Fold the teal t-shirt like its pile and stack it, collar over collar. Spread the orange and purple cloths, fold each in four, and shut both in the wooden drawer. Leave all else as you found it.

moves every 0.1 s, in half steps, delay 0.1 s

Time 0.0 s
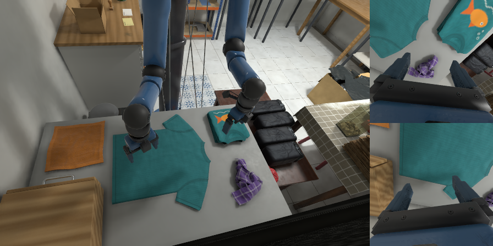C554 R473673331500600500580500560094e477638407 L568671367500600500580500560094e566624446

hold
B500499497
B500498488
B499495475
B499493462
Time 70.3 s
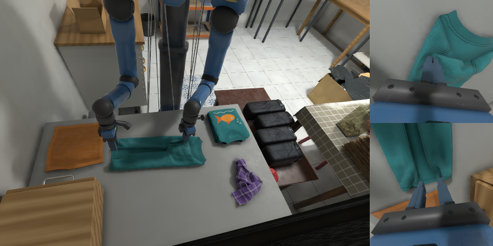C554 R433711355505597477514476404030e438683443 L520726379496599485533487407004e552683461

hold
L498496501
L497484504498492496500
L497468508495484494500
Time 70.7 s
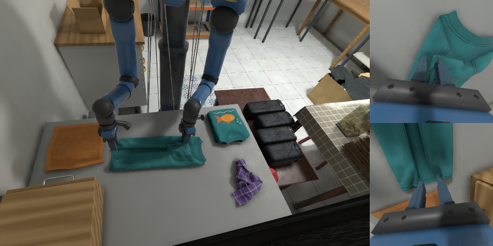C554 R433711355505597477514476404030e438683443 L520726380496599485533487407024e552683461

L495460509492480493500
L496462511493480494503
L497476508496486497500
L499492503
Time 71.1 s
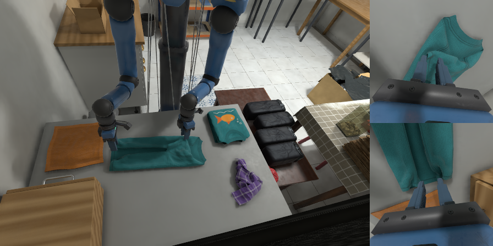C554 R433711355505597477514476404030e438683443 L519718381503598480545481413024e554683461

hold
hold
hold
hold
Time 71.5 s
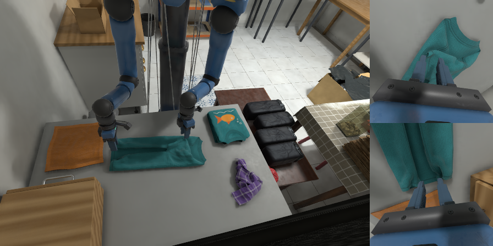C554 R433711355505597477514476404030e438683443 L519718382504598480547480414027e554683460

R498496501 L500496500
R498484501e500484500 L500482500e499484498
R500466500e500466500 L500466500e500466500
R500454500e500458500 L500456500e499458498
R501452502e499458498 L500452500e499460498
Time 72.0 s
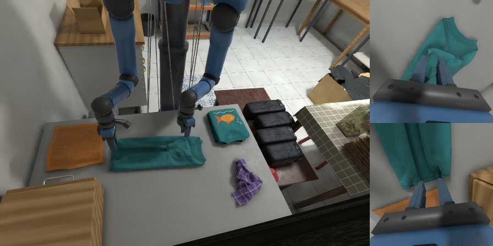C554 R432707355505597477514476404030e438680443 L519713382504598480547480414027e553679460

R501452502e499460498 L500452500e499460498
R500460500e500460500 L500460500e500460500
R500478500e500464504 L500476500e502462504
R500494500
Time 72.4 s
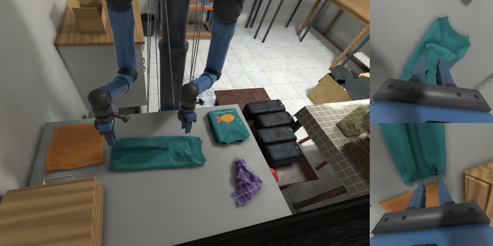C554 R433697356505597476514476404030e438671443 L519703382504598480547480414027e553670460

hold
hold
hold
hold
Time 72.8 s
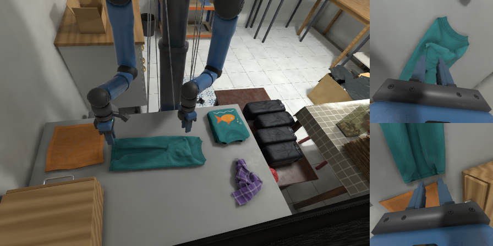C554 R433696356505597477514476404030e438668443 L519703382504598480547480414027e554668460

B500500497
B499499487
B498499471
B497498456
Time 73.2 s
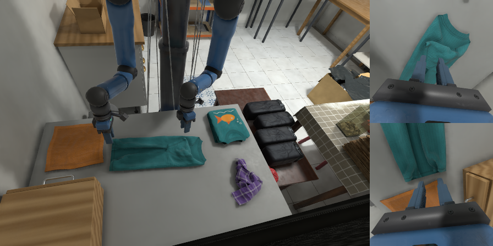C554 R429696357504597477511476404030e438668444 L516703381503598480545480413027e553668460

L496498502499500498500 B496497445
B495496437
B494497432
B494497432
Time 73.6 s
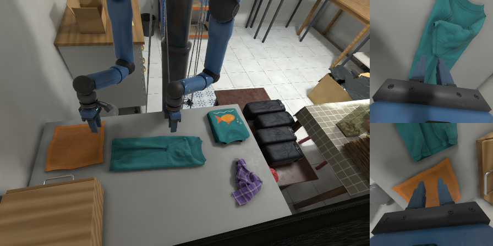C554 R409696373500597476494476403030e433668456 L498702381501598479528480406027e549668452

L503500501 B495497437
B496497445
B496498455
B497499469
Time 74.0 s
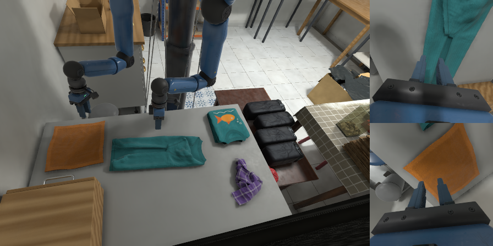C554 R391696393496597476476476406030e430668470 L481702384497598479511480403027e544668444

B499499485
hold
hold
hold
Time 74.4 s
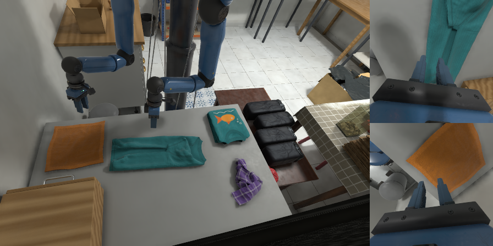C554 R388696397495597476472476407030e430668475 L477702385496598479507480402027e541668442

hold
hold
R516506492499484503500 L488500488501490502500
R534512484500470504500 L477500473504478503500
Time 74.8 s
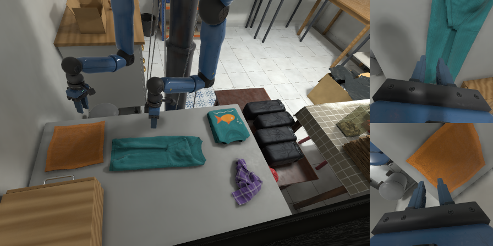C554 R388696397495597476474476407030e430668475 L477703385496598480508480402027e542668442

R542516481502466504500 L473500466504474505500
R539516480499464503500 L474500468504476505500
R537516480499464503500 L475502470504476505500
R538514482500464504497 L473502471504476505500
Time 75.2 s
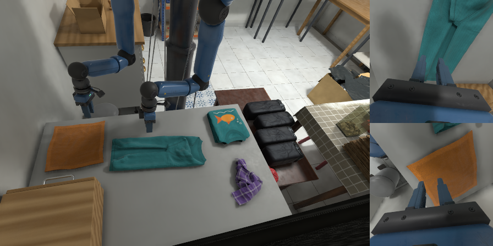C554 R397700393499597475500475403030e431668475 L471703378496598482526484405027e534669437

R536514483500464504500 L473502471502476504500
R534514484500466504500 L474502472502474504500
R532512483499466503500 L474504472504474505500
R529512482499464503500 L473504471504476505500
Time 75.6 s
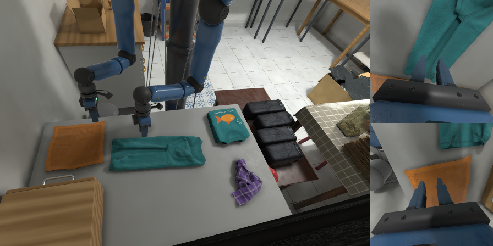C554 R405703389502597475527476407027e432668475 L465704371497599484545487412027e526669431

R527514483500464504500 L473504471504476505500
R525512484500466504500 L474504472503476505500
R523512483498468505500 L477504473503476505500
R521512484497470508500 L475504474504476505500
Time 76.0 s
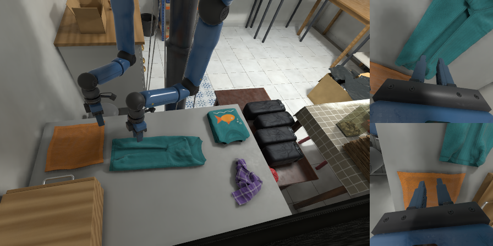C554 R411706385505597476552477418027e432668473 L459705365496599486561491421027e520668425

R522512485497472508500 L475504474504476505500
R522512485497472508500 L475506474504476503500
R520512486497472508500 L473506475504474503500
R520512486497472508500 L473506475503472501500
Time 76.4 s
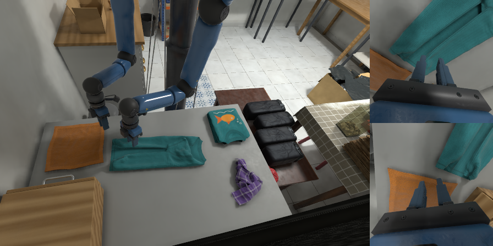C554 R415709382504597475570479432027e432668472 L453706359496599489575495434027e514666419

R519512484497472508500 L475508474503472501500
R519512484497472508500 L476508476504474500500
R517510485497472508500 L476510476504474500500
R518510487497472508500 L474510477503474501500
